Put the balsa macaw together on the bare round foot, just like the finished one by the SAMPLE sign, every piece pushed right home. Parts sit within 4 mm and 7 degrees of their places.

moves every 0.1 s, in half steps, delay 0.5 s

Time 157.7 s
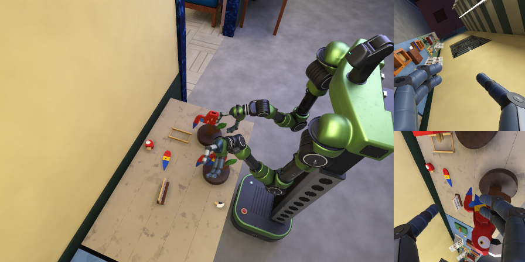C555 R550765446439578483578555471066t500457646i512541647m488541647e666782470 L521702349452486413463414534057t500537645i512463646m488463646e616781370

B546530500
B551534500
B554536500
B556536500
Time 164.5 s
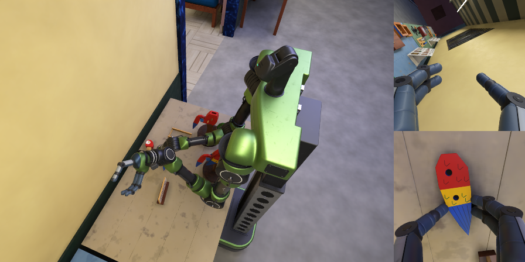C555 R463839430500600499596499472036t500474645i512526646m488526646e564779446 L442702332452486413463414535057t500537645i512463646m488463646e537781351

R502462501
R500440500 L502498501i500498500
R496418500500500504500 L496496507500506500500
R487406499498500511500 L485496514501512503500
R473402498495502520500 L468494527502522504500
R460402497492504530500 L453494540501532505500
R448402497490506536500 L445492551503540506500
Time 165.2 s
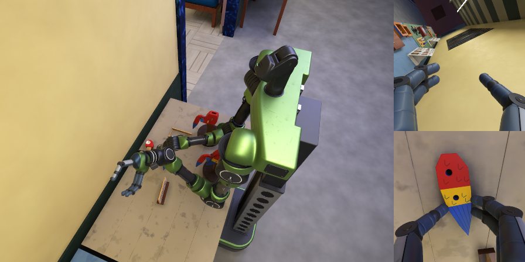C555 R463837430500600499596499472035t500473645i512526646m488526646e564779446 L442702332452486413463414535066t500542645i512460646m488459647e537781351

R444400497488506540500 L441492558503544506500
R444396497486506543500 L443490562505546507500
R448392497486504543500 L446490564503546506500
R453386498486504543500 L452490567506546506500
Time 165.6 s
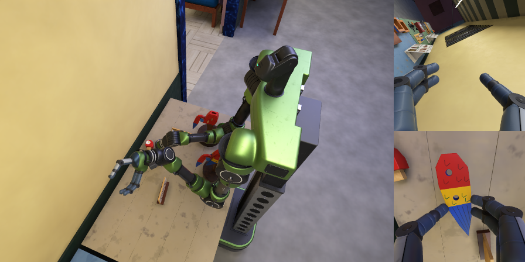C555 R461822430495600498596505472035t500473645i512526646m488526646e564779446 L439701334447486416466413536067t500543645i512459646m488459646e536781351

R454382499486504543500 L455490569506546506500
R458380501488504544500 L460490572506546506500
R461378500488502544500 L465490572504546505500
R467374501488502544500 L469488572506546506500
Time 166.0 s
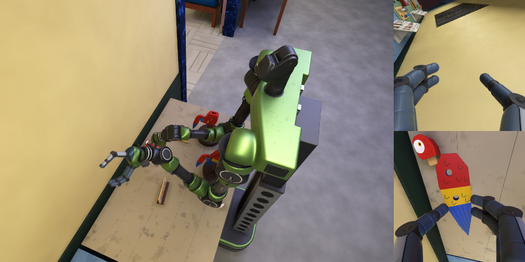C555 R450805429473596492592524468035t500473645i512526646m488526646e563779446 L428700344429485431478412541068t500543645i512459646m488458646e533781352

R471372502486500543500 L474488573506546506500
R476370502486500543500 L478488573506546506500
R479370504487500541500 L484488574506546506500
R485370505489500542500 L489488575507546504500
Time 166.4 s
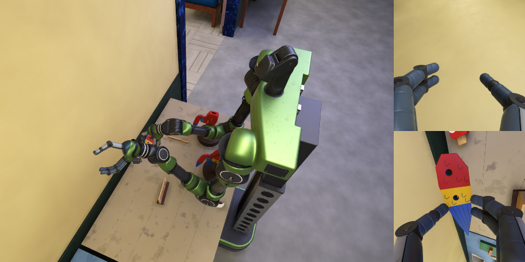C555 R441785428449585486582543463035t500473645i512526646m488526646e562779446 L419699356414484452493410542068t500543645i512459646m488458646e530780353

R489370507489500542500 L493488575507546504500
R494370506489498542500 L496488574505546503500
R499368506489498542500 L501486573504546505500
R503368506490498541500 L508484570506546506500
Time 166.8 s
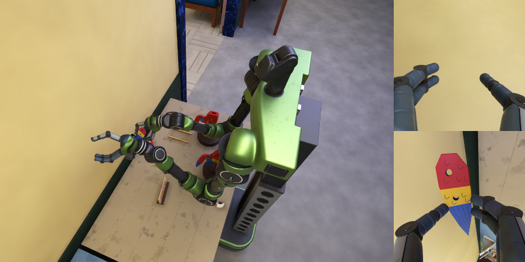C555 R435762429429568480569559459035t500473645i512526646m488526646e560778446 L414697369404483476507408539068t500543645i512459646m488458646e527780354

R508368507490498541500 L513484568507548504500
R512370507492496542500 L517486566507548504500
R516368509492496542500 L520486565505546503500
R520370509493496540500 L525484564504546505500
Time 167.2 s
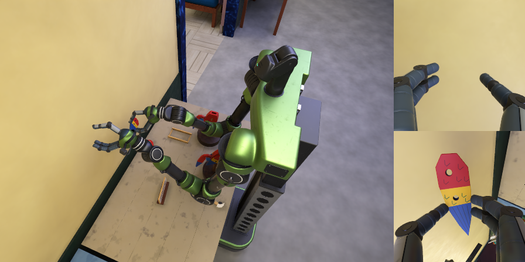C555 R432740429415547476553572454035t500473645i512526646m488526646e557778446 L411695382402481502519407532068t500543645i512459646m488458646e524779355

R524370510493496540500 L529484561504546505500
R532372509495496541500 L534486557504546505500
R536372510495494544500 L537486552504546505500
R542374508495494544500 L542484548504546505500
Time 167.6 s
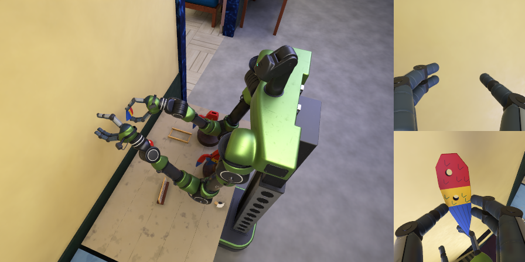C555 R432716430407524473535579451035t500473645i512526646m488526646e553776446 L412693395407478528528407522068t500543645i512459646m488458646e522778355

R542382508497494540500 L541486545504544505500
R532416505499496530500 L530490532503532502500
R519456504 L518494517
L509496505
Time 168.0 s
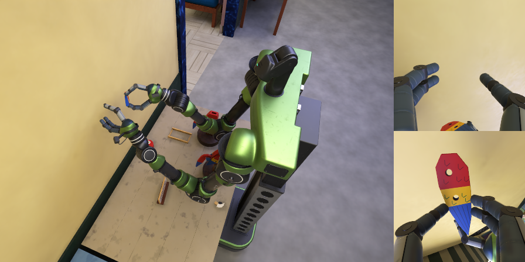C555 R435694432405501470517584448035t500473645i512526646m488526646e547774446 L417691406418475551535407511068t500543645i512459646m488458646e519778356

hold
hold
hold
hold
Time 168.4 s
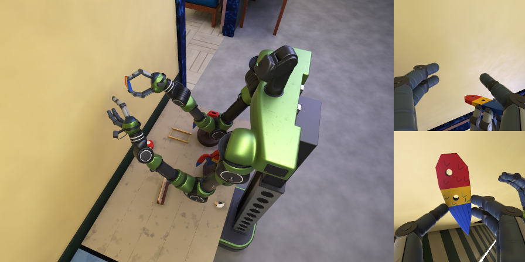C555 R442673433408478467499585447035t500473645i512526646m488526646e542771447 L423688414434472569539408499068t500543645i512459646m488458646e516777357

R520460502499496513500 L519496511501514503500
R539420504500494528500 L537490524502530504500
R556390507502492540500 L549488531503542506500
R561384506502492543500 L555486532503546506500
R566388506504490544500 L558488527503548506500
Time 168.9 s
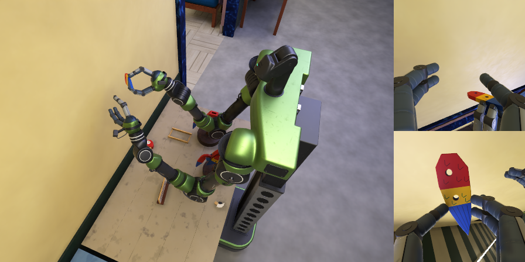C555 R442672433409476467497584447035t500473645i512526646m488526646e541771447 L424688415436471571538408498068t500543645i512459646m488458646e516777357

R570394504506490545500 L560488521501546505500
R572402503509490545500 L561490515500546507500
R573408499511490544500 L564490510500546507500
R573416499514490543500 L562494504500546507500
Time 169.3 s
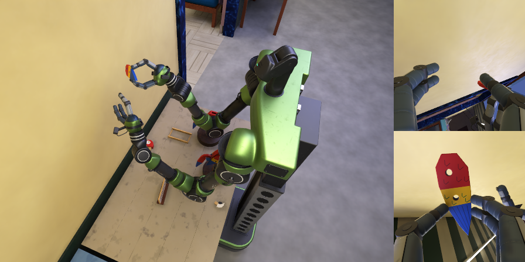C555 R448659434415462464486583447035t500473645i512526646m488526646e538769447 L430687419449469580539409490068t500543645i512459646m488458646e515776357

R572422496517490542500 L559496502500542507500
R569434494521488540500 L547498500500534507500
R564446489524488537500 L536496498500524507500
R558460488528488535500 L522498499500514504500
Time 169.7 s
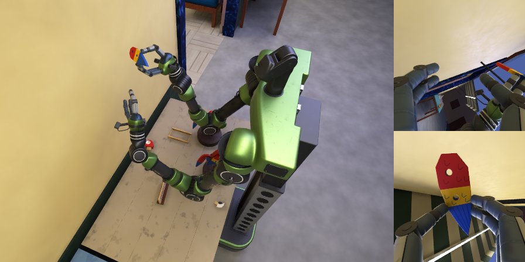C555 R459641434429443457468579448035t500473645i512526646m488526646e531765449 L440685423474467591538410478068t500543645i512459646m488458646e512775357

R550472485530488532500
R540488484535488527500
R529504482538488522500
R516518484541488517500 L503498499
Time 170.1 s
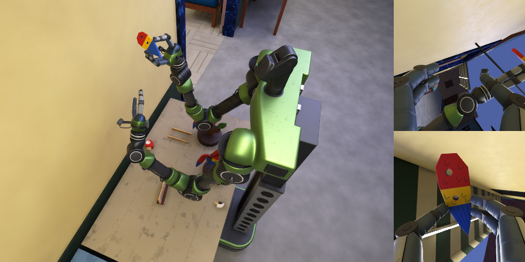C555 R471628433448433447452575454035t500473645i512526646m488526646e524760452 L450685423497466594536412469068t500543645i512459646m488458646e510774358

R506532485541488513500
R494544490544488507500
R485556494545488503500
R478564501544488496500
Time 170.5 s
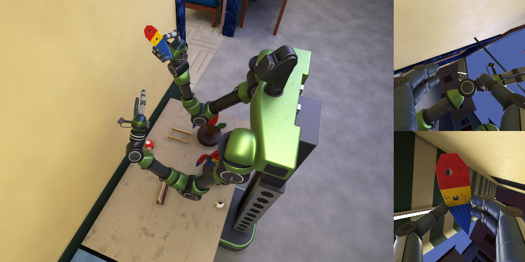C555 R479624430462435434442572462035t500473645i512526646m488526646e518754457 L451685423501466594536412468068t500543645i512459646m488458646e509774358

R474572505545488491500
R469578510544488489500
R467582513543488486500
R467586517541490482500
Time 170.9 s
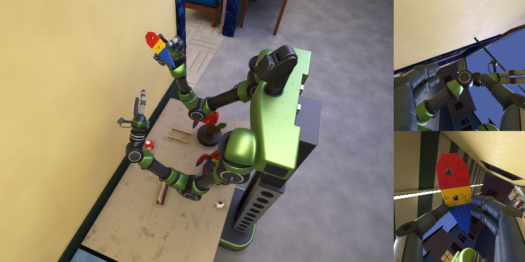C555 R480630427473453416438575478035t500473645i512526646m488526646e515750463 L451685423501466594535412468068t500543645i512459646m488458646e509774358

R466588522540490479500
R468588527539488477500
R470588531537488476500
R473588535536488475500
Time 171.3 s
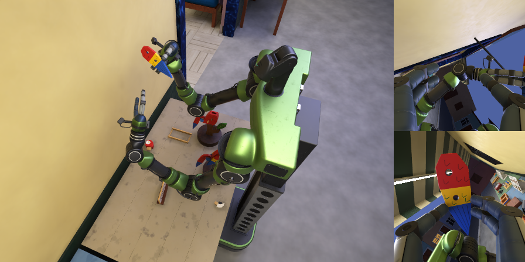C555 R475643428479477405442582494035t500473645i512526646m488526646e514748469 L451685423501466594536412468068t500543645i512459646m488458646e509774358

R475586539536488475500
R478582541534488474500
R482576538531490474500
R488560532525492477500
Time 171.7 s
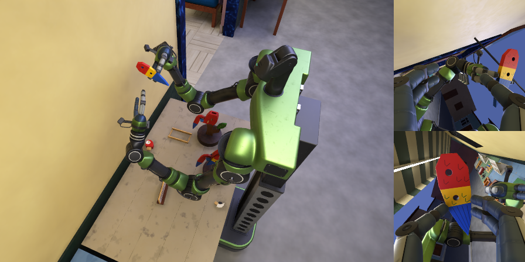C555 R469657431483499401451587508035t500473645i512526646m488526646e514746473 L451685423501466594536412468068t500543645i512459646m488458646e509774358

R493540524518494485500
R499520513510496492500
hold
R504502500503500499500
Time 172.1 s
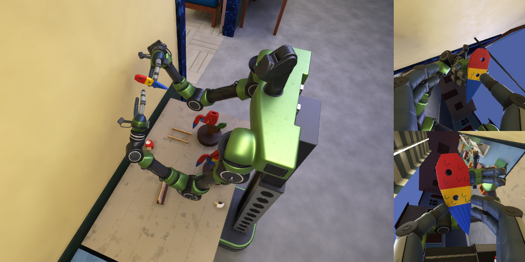C555 R464675438493524403465590525035t500473645i512526646m488526646e514744477 L451685423501466594535412468068t500543645i512459646m488458646e509774358

hold
hold
hold
hold
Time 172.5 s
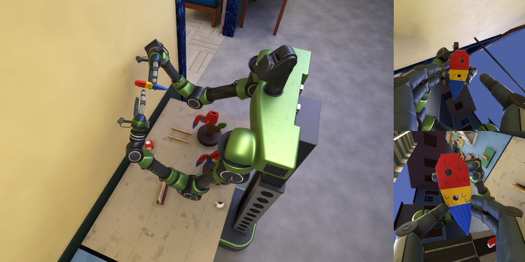C555 R462682442499533406472591532035t500473645i512526646m488526646e513743479 L451685423501466594535412468068t500543645i512459646m488458646e509774358

L502496508
L504492516
L504488533
R503498499 L504484541498498499500
L504484544
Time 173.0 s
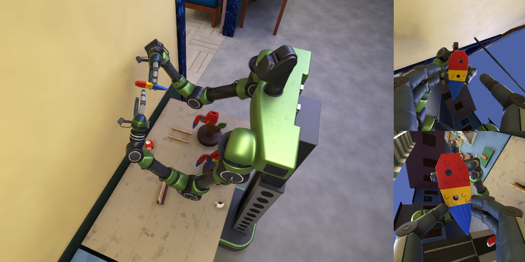C555 R463683442499534406473590533035t500473645i512526646m488526646e513742479 L451685423501466594535412468068t500543645i512459646m488458646e509774358

L504484541
L504486533
L504490525
L504492516
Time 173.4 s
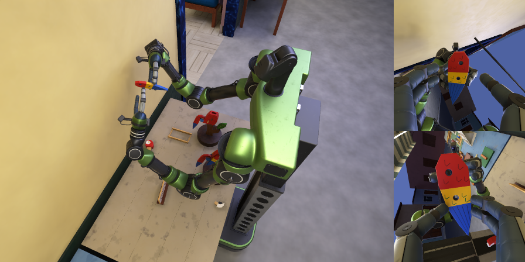C555 R463682442499534406473590533035t500473645i512526646m488526646e513742479 L451683427501466594535412468068t500543645i512459646m488458646e508773359

L504494509
L502496504
hold
hold
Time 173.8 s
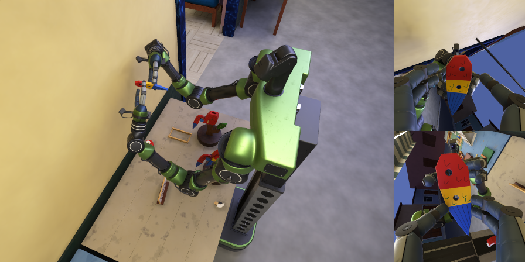C555 R463682442499534406473590533035t500473645i512526646m488526646e513742479 L451681434500467594535412469068t500543645i512459646m488458646e506772363

hold
hold
hold
hold
L505500499
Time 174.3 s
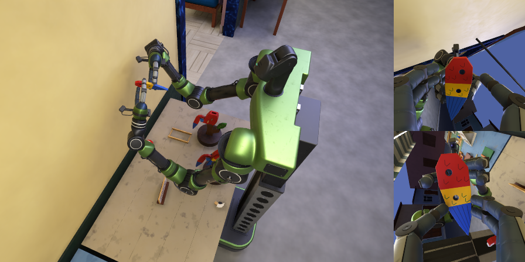C555 R463682442499534406473590533035t500473645i512526646m488526646e513742479 L451680436500467594535412469068t500543645i512459646m488458646e505771364

hold
L504498498
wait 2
Lt500495500i500505500m500505500
hold
Lt500495500i500505500m500505500
Lt500495500i500505500m500505500
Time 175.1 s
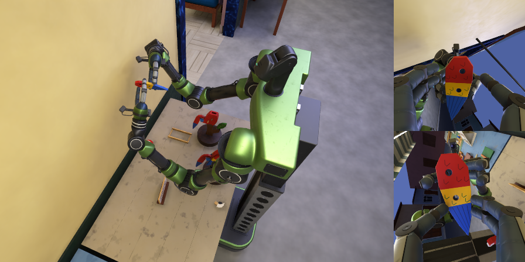C555 R463682442499534406473590533035t500473645i512526646m488526646e513742479 L452681435500467594535412469068t500543645i512459646m488458646e506771364

Lt500495500i500505500m500505500
Lt500495500i500505500m500505500
Lt500495500i500505500m500505500
Lt500495500i500505500m500505500
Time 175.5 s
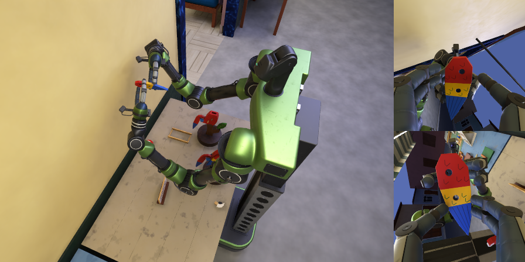C555 R463682442499534406473590533035t500473645i512526646m488526646e513742479 L451680435500467594535412469061t500540645i512462647m488462646e505771364

Lt500495500i500505500m500505500
Rt500508499i500492498m500492498 Lt500495500i500500499m500499500
Rt500509498 Lt500498500i500502500m500502500
Rt500508498 Lt500494499i500506499m500506499
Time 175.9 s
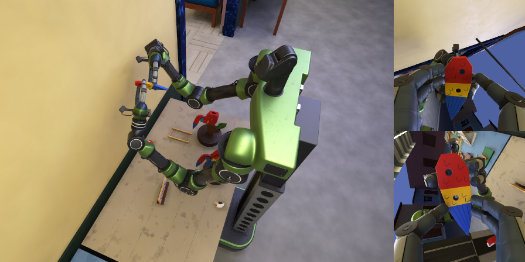C555 R463682442499534406473590533035t500473645i512526646m488526646e513742479 L451680435500467594535412469049t500533645i512468647m488468647e505771364

Lt500491497i500510498m500510498
Lt500490497
Rt500507499i500494499m500494499 Lt500489497i500510498m500510498
hold
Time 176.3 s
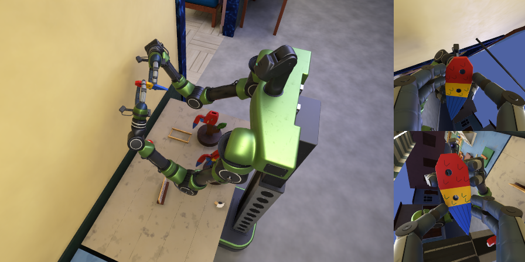C555 R463682442499534406472590533035t500473645i512526646m488526646e513742479 L451680435500467594535412469043t500530646i512470647m488470647e505771364

hold
Rt500503499i500497499m500497499
Rt500500499i500500499m500500499
Rt500499500i500502500m500501500
Rt500498500i500503500m500503500
Rt500496500i500504500m500504500
